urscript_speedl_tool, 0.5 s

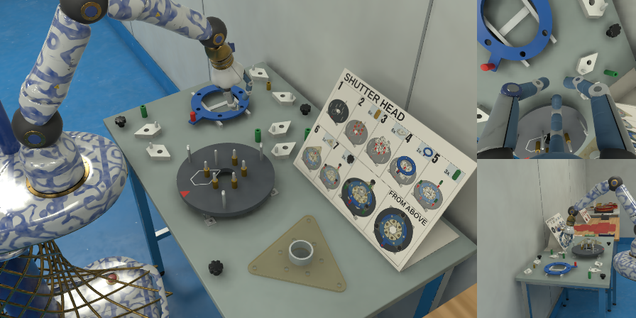R -41 863 1154, 20 96 19, 78 -4 -62, 27, tips 0 -22 147, 19 11 147, -19 11 146. Base. Camera 994, -3 69 73, 100 4 0

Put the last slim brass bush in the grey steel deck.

speedl(in_tool([0.240, -0.080, 0.087, -0.02, 0.03, 0.09]), a=5)
rq_move(206)
set_thumb([0.000, 0.000, 0.000])
set_index([0.000, 0.000, 0.000])
set_middle([0.000, 0.000, 0.000])
set_base([0.000, 0.000, 0.000])
